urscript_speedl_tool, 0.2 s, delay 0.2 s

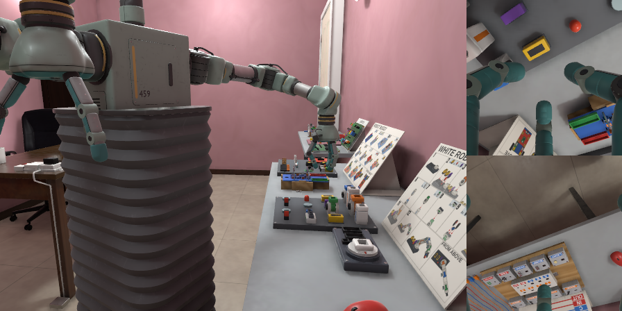R -232 64 428, 0 100 0, 90 0 44, 142, tips 0 -82 147, 71 41 147, -71 41 147. L 333 256 1148, 0 100 0, -99 0 16, 45, tips 0 31 147, 26 -15 146, -26 -15 146. Base. Camera 413, 0 18 98, 100 2 0

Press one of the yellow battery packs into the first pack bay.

speedl(in_tool([0.000, 0.000, 0.000, 0.00, 0.00, 0.00]), a=5) # right
rq_move(0) # right
set_thumb([0.000, 0.000, 0.000]) # right
set_index([0.000, 0.000, 0.000]) # right
set_middle([0.000, 0.000, 0.000]) # right
speedl(in_tool([0.008, -0.025, 0.166, 0.00, 0.00, 0.00]), a=5) # left
rq_move(175) # left
set_thumb([0.000, 0.000, 0.000]) # left
set_index([0.000, 0.000, 0.000]) # left
set_middle([0.000, 0.000, 0.000]) # left
set_base([0.000, 0.000, 0.00])
